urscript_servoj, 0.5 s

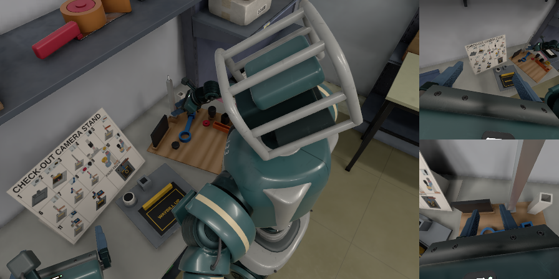R joints 35 48 -48 104 -140 47 22, 565 -194 158, 68 32 -66, 43 -90 0, 44. L joints 121 127 -55 122 -50 91 -20, 209 432 538, 80 -34 -50, -46 -88 -14, 110. Torso joints 483. Base. Camera -97 400 1039, 39 -49 -78, -79 -62 -1
servoj([0.6099, 0.8298, -0.8349, 1.8117, -2.4490, 0.8269, 0.3883]) # right
rq_move(152) # right
servoj([2.1047, 2.2142, -0.9655, 2.1368, -0.8795, 1.5855, -0.3476]) # left
rq_move(0) # left
set_torso([0.483])
set_base([0.000, 0.000, 0.0000])

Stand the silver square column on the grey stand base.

servoj([0.5518, 0.8549, -0.7374, 1.7561, -2.5559, 0.7363, 0.4881]) # right
set_base([0.000, 0.000, -0.0001])
